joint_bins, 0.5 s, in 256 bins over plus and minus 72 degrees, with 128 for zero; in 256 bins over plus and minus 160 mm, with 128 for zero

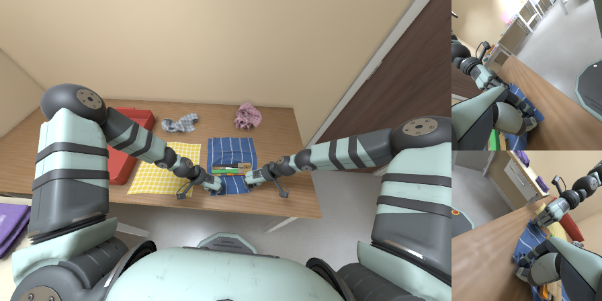R joints 112 29 29 116 1 -7 -103, 380 -80 13, 0 1 -100, -1 100 1, 0, tips 12 30 104, 14 48 105, 5 36 62, -9 34 55. L joints 116 22 20 124 -9 0 -100, 343 75 13, -1 0 -100, 0 100 0, 0, tips 12 -30 104, 14 -48 106, 5 -36 62, -8 -33 55. Torso joints 718. Base. Head 5 55. Camera 126 6 640, 57 5 -82, 9 -100 0

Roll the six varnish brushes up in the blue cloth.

129 131 125 131 128 128 125 0 128 128 128 127 129 128 128 128 128 128 128 128 129 132 125 129 127 126 125 1 128 128 128 127 126 127 128 128 128 128 128 128 128 128 128 128 128 128
